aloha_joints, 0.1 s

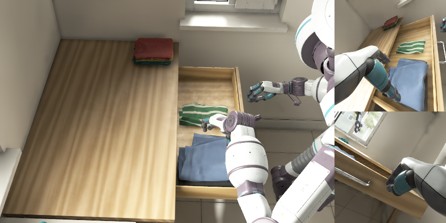R joints -34 -5 36 114 135 -38 -116, 220 -432 82, 71 0 -71, 71 -3 71, 0, tips 21 50 152, 30 65 154, 6 63 154. L joints 73 42 -81 136 37 -67 38, 443 -41 248, 0 -1 -100, -58 81 -1, 119, tips 21 13 152, 30 -125 155, 5 -130 155. Torso joints 495. Base. Camera 682 1061 1618, -1 -67 -74, -100 1 1
[1.281, 0.738, -1.414, 2.369, 0.643, -1.163, 0.667, 1.00, 0.021, 0.013, 0.152, 0.030, -0.125, 0.155, 0.005, -0.130, 0.155, -0.588, -0.085, 0.629, 1.998, 2.362, -0.671, -2.024, 0.00, 0.021, 0.050, 0.152, 0.030, 0.065, 0.154, 0.006, 0.063, 0.154, 0.495, 0.000, 0.000, 0.000]

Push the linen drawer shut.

[1.273, 0.770, -1.406, 2.381, 0.634, -1.162, 0.685, 1.00, 0.021, 0.014, 0.152, 0.030, -0.129, 0.154, 0.005, -0.130, 0.155, -0.583, -0.052, 0.590, 1.950, 2.428, -0.656, -2.102, 0.00, 0.021, 0.052, 0.152, 0.030, 0.062, 0.154, 0.006, 0.062, 0.153, 0.496, 0.000, 0.000, 0.000]
